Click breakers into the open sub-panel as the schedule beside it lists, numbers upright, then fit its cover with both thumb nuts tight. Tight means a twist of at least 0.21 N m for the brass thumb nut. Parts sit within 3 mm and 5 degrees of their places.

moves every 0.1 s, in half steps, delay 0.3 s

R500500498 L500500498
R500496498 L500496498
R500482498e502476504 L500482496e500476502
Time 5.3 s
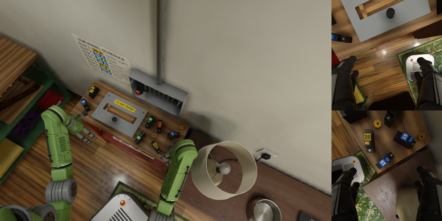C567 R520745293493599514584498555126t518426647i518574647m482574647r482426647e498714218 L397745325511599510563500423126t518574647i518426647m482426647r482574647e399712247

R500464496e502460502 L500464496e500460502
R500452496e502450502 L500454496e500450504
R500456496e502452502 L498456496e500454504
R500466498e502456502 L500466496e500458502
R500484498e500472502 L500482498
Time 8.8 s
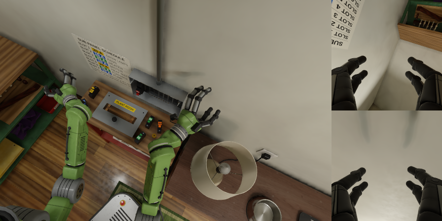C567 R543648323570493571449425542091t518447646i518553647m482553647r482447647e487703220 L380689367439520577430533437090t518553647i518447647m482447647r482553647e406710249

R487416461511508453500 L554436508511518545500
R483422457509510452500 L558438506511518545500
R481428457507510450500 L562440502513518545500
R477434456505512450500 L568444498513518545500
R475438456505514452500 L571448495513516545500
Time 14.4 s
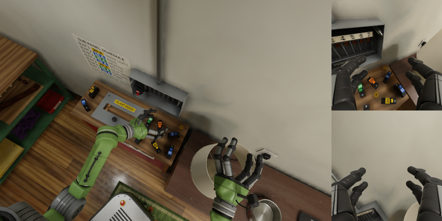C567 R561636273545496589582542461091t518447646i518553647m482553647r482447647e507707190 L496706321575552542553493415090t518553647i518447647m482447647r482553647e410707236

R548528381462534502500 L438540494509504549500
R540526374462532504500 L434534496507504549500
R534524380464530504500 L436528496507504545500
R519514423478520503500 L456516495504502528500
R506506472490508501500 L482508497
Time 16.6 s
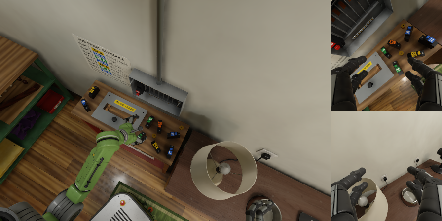C567 R581648228578533553553510416091t518447646i518553647m482553647r482447647e510700179 L471723319534582547536535413090t518553647i518447647m482447647r482553647e409704233

hold
Le509512513
Le509512513
Le509512513
Le509512513 B504505507
Le509512513 B512515523
Le509512513 B522527541
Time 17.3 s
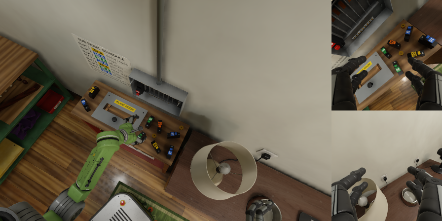C567 R581648228578533553553510416091t518447646i518553647m482553647r482447647e510700179 L471723319534582547536535413090t518553647i518447647m482447647r482553647e410707234

B529537555
B533543562
B533544564
B530540559
B524531547
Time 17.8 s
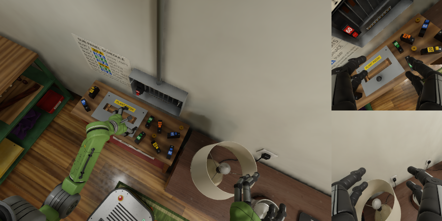C567 R574647254572533561562511422091t518447646i518553647m482553647r482447647e507700201 L455722334528581551545535418090t518553647i518447647m482447647r482553647e402707245

B515519529
B505507512
hold
hold
hold
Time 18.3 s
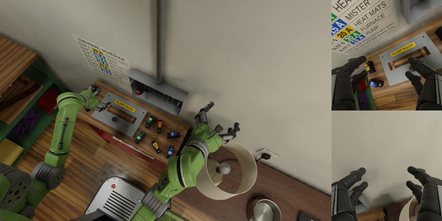C567 R549648307560533573575509434091t518447646i518553647m482553647r482447647e497700238 L418724363519582554560534427090t518553647i518447647m482447647r482553647e385706261

hold
hold
hold
hold
hold
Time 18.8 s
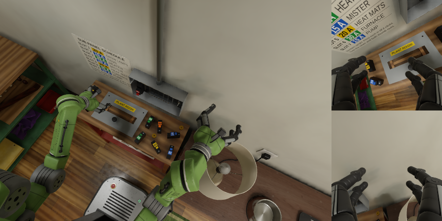C567 R552648305559533573575510435091t518447646i518553647m482553647r482447647e497700239 L420723361518582554560535428090t518553647i518447647m482447647r482553647e385707262

hold
L490456497e507490522
Re504494502 L480414501e511486543
Re502494500 L481392491e513478551
L492396473498500500500e513470541
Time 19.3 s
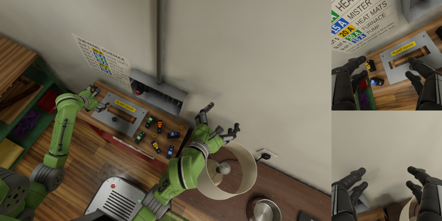C567 R551647305559533573575510435091t518447646i518553647m482553647r482447647e497700239 L419723361519582555560535428090t518553647i518447647m482447647r482553647e385707262

L511408451494504494500e512462527
L531426432489508487500e509466515
L550452417485510483500e508476501
L562478414483510483500e509488489
Re504494502 L568502414483510483500e509504485
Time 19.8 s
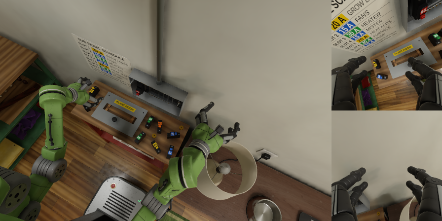C567 R551648306559533573575510435091t518447646i518553647m482553647r482447647e496700238 L417698357521582553560533427090t518553647i518447647m482447647r482553647e387702270

L571518418483510483500
L573532421485510485500
L575538423485510485500
L575546427487508487500
L577552433489508489500
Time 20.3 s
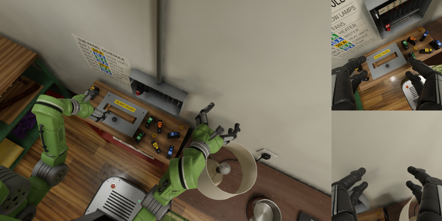C567 R551648306559534573575510435091t518447646i518553647m482553647r482447647e496700238 L433693335537583541557515419090t518553647i518447647m482447647r482553647e389702266

L576560437493506491500
L578564441
L578566447
L575570453
L575574459
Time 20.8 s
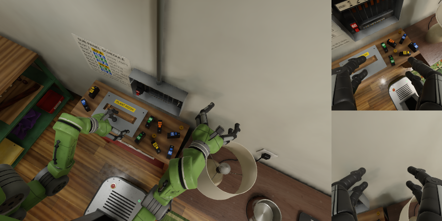C567 R551648305559533573575510435091t518447646i518553647m482553647r482447647e496700238 L454705317547583531552501415090t518553647i518447647m482447647r482553647e388710258

L574578465
L574582475
L573586483
L571588495
L566590504
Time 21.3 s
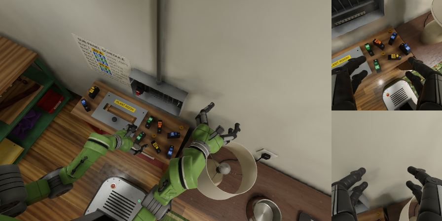C567 R551648306559533573575510435091t518447646i518553647m482553647r482447647e496700238 L474723306548583530552501415090t518553647i518447647m482447647r482553647e391719256

L563590514
L555584522500500498500
L533554516
L510522507
hold
